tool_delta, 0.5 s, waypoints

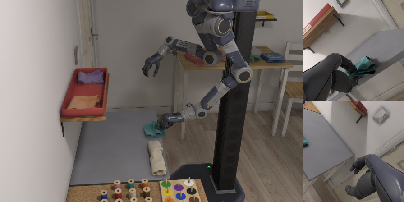R -3 740 1867, -18 98 -10, -85 -20 -49, 39, tips 15 20 124, 24 74 125, 6 74 125, -10 41 66, -22 39 59. L 60 922 1516, -53 85 -4, 85 53 5, 2, tips 16 -41 122, 23 -58 124, 6 -58 124, -10 -43 56, -22 -42 51. Base. Camera 942, 0 44 90, 100 0 0

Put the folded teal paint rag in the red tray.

R500500500500500500501t500500500i500500500m500500500r500500500l500500500 L493372407456504510498t501490496i500505498m500507497r500500500l501501500 B500500500
